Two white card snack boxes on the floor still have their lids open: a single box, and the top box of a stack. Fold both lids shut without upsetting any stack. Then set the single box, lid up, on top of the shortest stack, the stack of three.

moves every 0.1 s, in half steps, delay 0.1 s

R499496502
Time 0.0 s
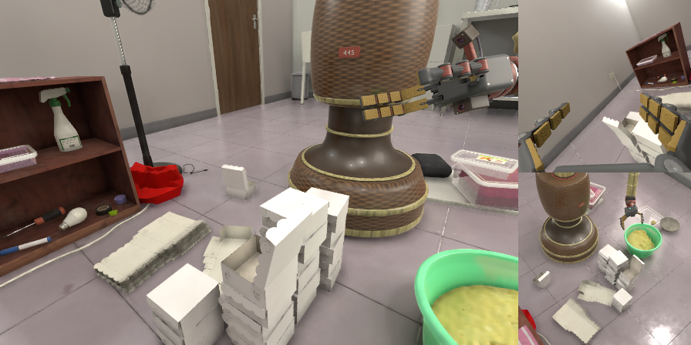C524 R547514356402507481486543589132e612405383

R497500498504496498500
R493504496509492494500
R486510492515488491500
R481514488522482488500
R478520486527478484500
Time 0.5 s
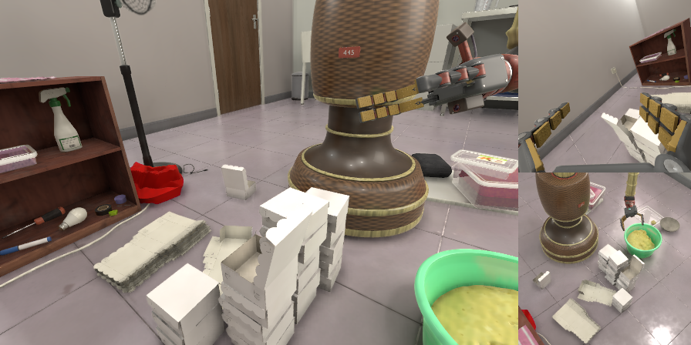C524 R545516354404513476482537591132e611403382

R477520483528476482500
R477520483528476482500
R477520483529476483500
R477520483529478483500
R477518483528478482500
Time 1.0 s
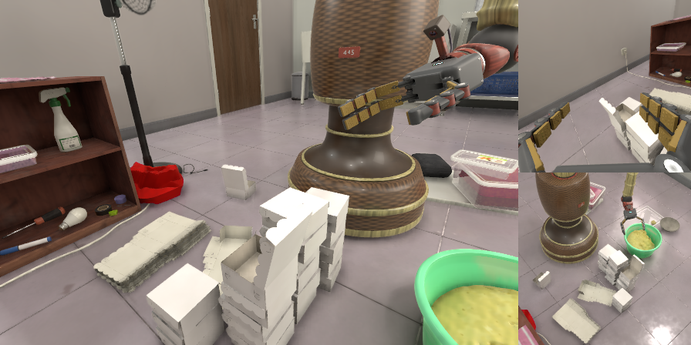C524 R540522350414534463467517593132e600395381

R478520486528476482500
R478520486528476482500
R477520483528476482500
R477518483528478482500
R476520485531478481500
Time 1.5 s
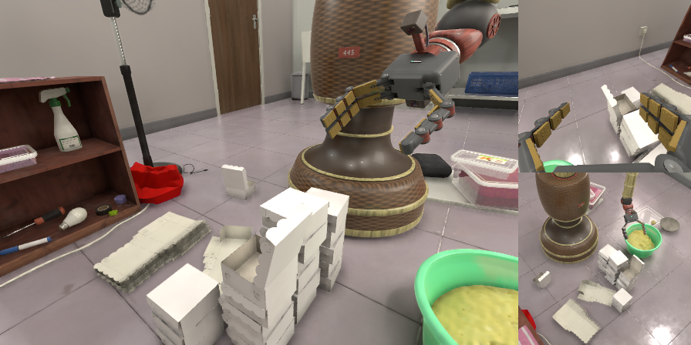C524 R534528346428556458450500586132e586386381

R479518485531476481500
R477518483528476482500
R478520486528476482500
R479518485528478482500
R480518487527480484500
